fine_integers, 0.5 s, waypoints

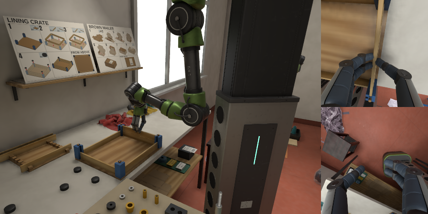R 356 -453 248, 3 0 -100, -100 -2 -3, 44, tips 0 -31 146, 12 30 146, -12 30 146. L 288 403 74, -10 9 -99, 77 -62 -13, 2, tips 0 10 144, 12 -9 146, -12 -9 146. Base. Camera -772 428 553, 94 -13 -31, -13 -99 2
35618,-45348,24808,-22278,21790,-325,4359,0,-3088,14561,1152,2982,14644,-1151,2981,14644,28806,40276,7425,-27180,-13075,763,182,0,979,14414,1151,-906,14590,-1152,-919,14584,0,0,0

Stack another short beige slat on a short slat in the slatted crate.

35612,-45275,24829,-22281,21794,-333,4406,0,-3110,14585,1152,3038,14686,-1152,3038,14686,28806,40276,7425,-27098,-13024,788,679,0,1141,14415,1152,-1177,14612,-1152,-1162,14592,-9,11,-1
